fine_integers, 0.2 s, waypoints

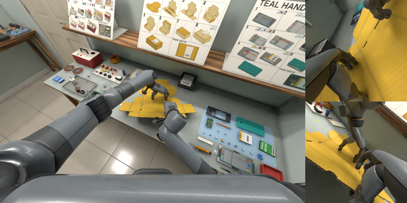R 458 -85 878, 18 -2 -98, 98 -3 18, 30, tips 17 14 108, 27 77 109, 6 44 75, -13 40 67. L 618 -48 818, 0 0 -100, -5 100 0, 75, tips 16 -2 123, 28 -95 125, 6 -92 123, -17 -94 121. Base. Head 0 54. Camera 116 1 1470, 59 0 -81, 0 -100 0
45785,-8495,87835,21558,20815,1698,2973,1741,1403,10803,2674,7699,10881,560,4354,7506,-1311,4041,6710,61793,-4773,81780,-709,31368,33,7542,1618,-174,12327,2800,-9517,12469,560,-9214,12329,-1685,-9437,12102,0,0,0,4,9493

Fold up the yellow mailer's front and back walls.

49007,-8701,91039,22349,21639,-16,2771,1713,1521,10741,2681,7708,10915,560,4355,7471,-1314,3964,6661,61500,-4389,79968,-597,31466,549,7566,1660,-256,12400,2789,-9285,12520,560,-9305,12471,-1697,-9481,12102,27,-1,4,12,9445
